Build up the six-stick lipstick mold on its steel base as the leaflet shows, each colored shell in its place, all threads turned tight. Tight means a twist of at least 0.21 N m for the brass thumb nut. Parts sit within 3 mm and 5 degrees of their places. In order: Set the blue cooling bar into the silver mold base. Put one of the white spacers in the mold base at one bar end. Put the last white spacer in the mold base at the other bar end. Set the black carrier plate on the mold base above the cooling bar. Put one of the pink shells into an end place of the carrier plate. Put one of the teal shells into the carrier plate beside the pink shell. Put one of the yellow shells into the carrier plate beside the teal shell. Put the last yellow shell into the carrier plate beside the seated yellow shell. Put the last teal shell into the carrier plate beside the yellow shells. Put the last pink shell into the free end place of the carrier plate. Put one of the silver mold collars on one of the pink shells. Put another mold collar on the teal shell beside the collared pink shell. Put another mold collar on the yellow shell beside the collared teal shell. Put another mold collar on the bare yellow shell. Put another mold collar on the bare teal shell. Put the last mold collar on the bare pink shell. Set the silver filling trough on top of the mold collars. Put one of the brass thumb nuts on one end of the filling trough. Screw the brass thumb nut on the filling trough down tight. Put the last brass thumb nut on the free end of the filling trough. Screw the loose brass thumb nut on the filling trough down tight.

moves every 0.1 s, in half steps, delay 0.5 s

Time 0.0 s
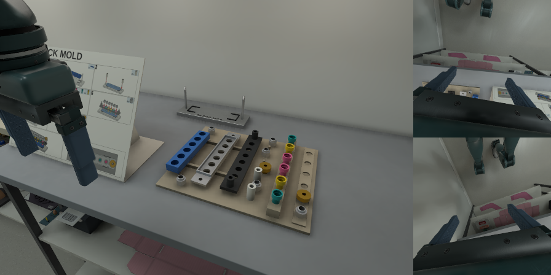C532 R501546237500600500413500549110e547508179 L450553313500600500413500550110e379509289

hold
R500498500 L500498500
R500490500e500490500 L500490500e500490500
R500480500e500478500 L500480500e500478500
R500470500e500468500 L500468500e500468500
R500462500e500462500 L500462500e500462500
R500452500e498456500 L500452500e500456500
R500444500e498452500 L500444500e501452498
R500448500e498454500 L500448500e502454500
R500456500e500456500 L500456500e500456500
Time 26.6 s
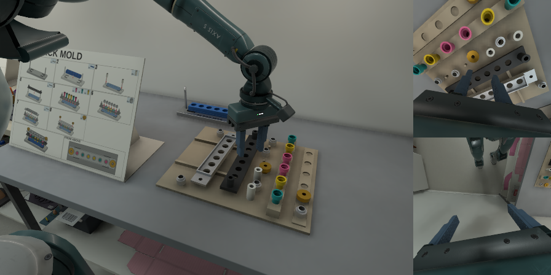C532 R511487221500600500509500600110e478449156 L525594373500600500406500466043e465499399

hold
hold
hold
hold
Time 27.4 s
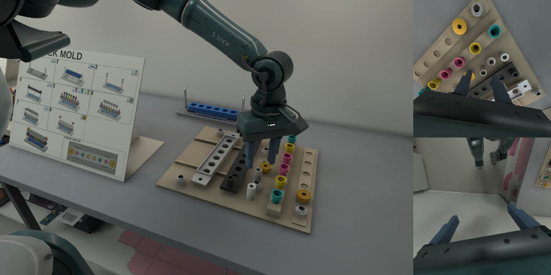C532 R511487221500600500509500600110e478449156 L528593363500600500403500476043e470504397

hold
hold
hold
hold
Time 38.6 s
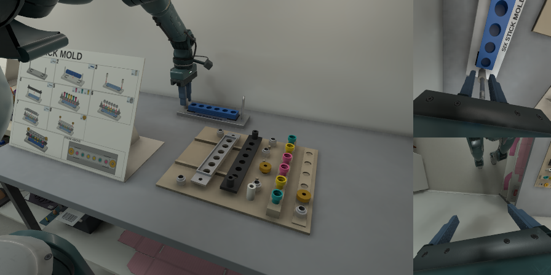C532 R512487221500600500509500600110e478449156 L479597459500600500460500408029e461499399

L543498401500480500500
L541504397500480500500
L543510394499480498500
L542512394497478499500
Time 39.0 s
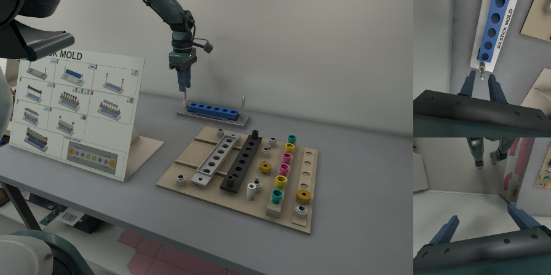C532 R511487221500600500509500600110e478449156 L479584459500600500461500408029e454490399

L540512395498478501500
L543512396498478501500e508488498
L542512399499478498500
L543514396499478498500
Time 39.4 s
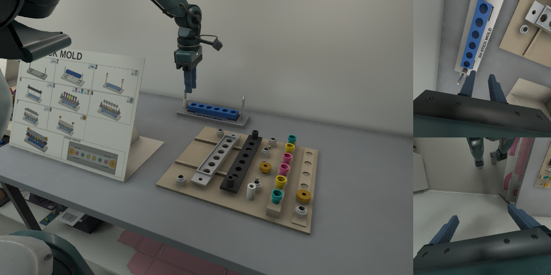C532 R511487221500600500509500600110e478450156 L488581438500600501474501403029e445477397

L540514395498478501500
L543512396498478501500
L543512396500478500500
L541514397500478500500
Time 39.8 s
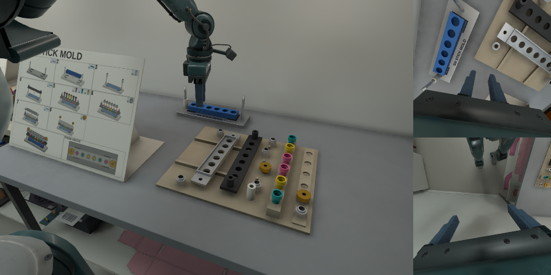C532 R512487221500600500509500600110e478449156 L494583419500600500487500401029e446474396

L540514400499478498500
L541514397497478499500
L540514400500480500500
L540516400500480500500
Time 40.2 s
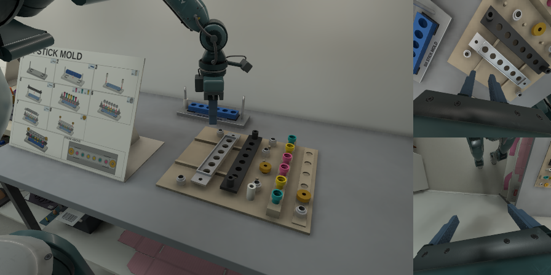C532 R511487221500600500509500600110e478449156 L503585398500600500502500400029e451475397

L537514411500480500500
L532514424500482500500
L525512437500486500500
L520512449500490500500
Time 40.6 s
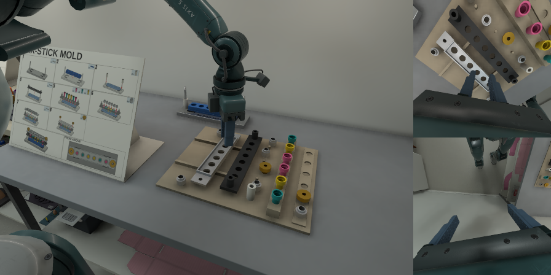C532 R511487221500600500509500600110e478449156 L511588376500600499517499401029e457484399

L515510465500494500500
L508510477499496498500
L503508489
hold
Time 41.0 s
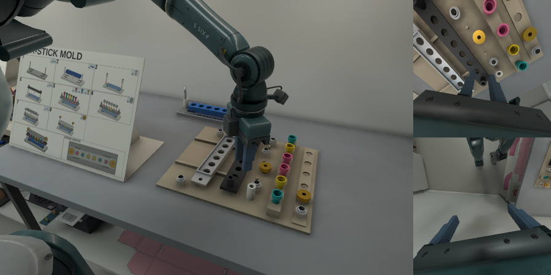C532 R511487221500600500509500600110e478449156 L518591358500600500530500405029e466500398

hold
hold
hold
L498512501
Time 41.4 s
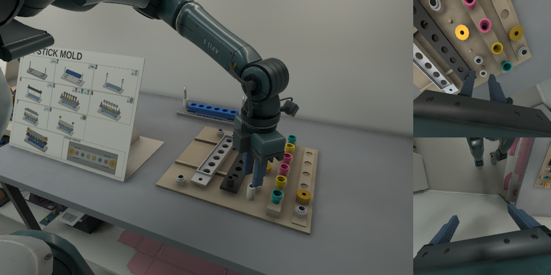C532 R512487221500600500509500600110e478449156 L521593349500600500535500406029e470508397

L500524500499500503500
L500534500
L500534500500500500500
L500528500
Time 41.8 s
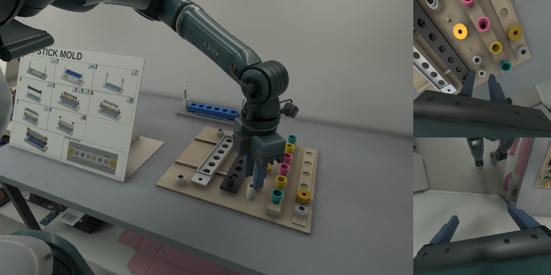C532 R511487221500600500509500600110e478449156 L521593349501600499535499406029e471508397

L500520500
L500510500
hold
hold
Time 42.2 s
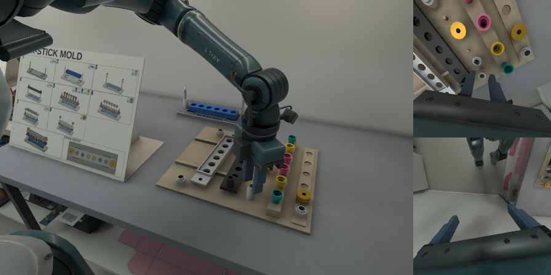C532 R511487221500600500509500600110e478449156 L521598349499600499535499406029e471511396

L500500500500500500478
hold
hold
hold
